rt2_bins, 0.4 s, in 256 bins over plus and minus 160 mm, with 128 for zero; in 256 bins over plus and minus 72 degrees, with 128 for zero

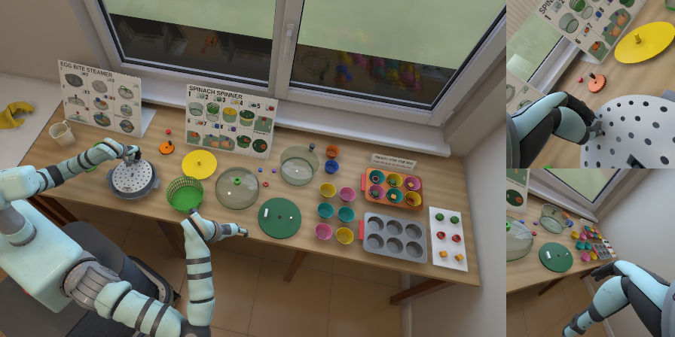R 421 -431 281, 0 0 -100, 77 -64 0, 81, tips 13 -10 103, 18 89 104, 3 90 105. L 510 168 88, -12 -3 -99, -97 -21 12, 2, tips 12 -32 104, 17 -48 103, 4 -45 105. Base. Camera 144 -679 1354, 44 27 -86, 57 -82 3

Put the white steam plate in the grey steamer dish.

0 128 128 128 128 128 128 0 128 128 128 128 128 128 128 128 128 128 128 125 128 127 118 255 128 128 128 128 128 128 128 128 128 128 128 128
